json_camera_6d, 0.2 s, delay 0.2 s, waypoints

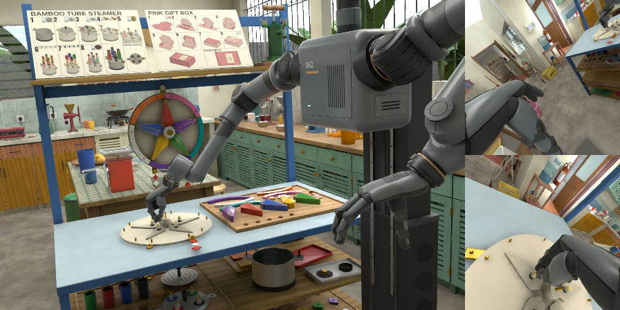R -279 237 1599, 8 98 18, -96 3 28, 0, tips 16 42 123, 24 52 125, 6 50 124, -13 40 62. L 250 147 768, -13 97 20, 99 15 -7, 96, tips 17 13 122, 29 -106 123, 6 -107 125, -18 -107 121. Base. Camera 1381, -7 -98 -18
{"right": {"position": [-0.279, 0.237, 1.599], "rotation": [-0.272, 0.192, -0.943, -0.959, 0.026, 0.282], "gripper": 0.000, "thumb": [0.016, 0.042, 0.123], "index": [0.024, 0.052, 0.125], "middle": [0.006, 0.050, 0.124], "ring": [-0.013, 0.040, 0.062]}, "left": {"position": [0.250, 0.147, 0.768], "rotation": [0.094, -0.184, 0.978, 0.987, 0.148, -0.067], "gripper": 0.096, "thumb": [0.017, 0.013, 0.122], "index": [0.029, -0.106, 0.123], "middle": [0.006, -0.107, 0.125], "ring": [-0.018, -0.107, 0.121]}, "base": [0.000, 0.000, 0.000]}

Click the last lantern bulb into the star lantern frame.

{"right": {"position": [-0.277, 0.263, 1.603], "rotation": [-0.270, 0.192, -0.944, -0.960, 0.020, 0.278], "gripper": 0.000, "thumb": [0.017, 0.043, 0.122], "index": [0.024, 0.050, 0.124], "middle": [0.006, 0.049, 0.124], "ring": [-0.013, 0.041, 0.060]}, "left": {"position": [0.250, 0.147, 0.768], "rotation": [0.096, -0.184, 0.978, 0.987, 0.142, -0.070], "gripper": 0.096, "thumb": [0.017, 0.013, 0.122], "index": [0.029, -0.106, 0.124], "middle": [0.006, -0.107, 0.125], "ring": [-0.018, -0.107, 0.121]}, "base": [0.000, 0.000, -0.001]}
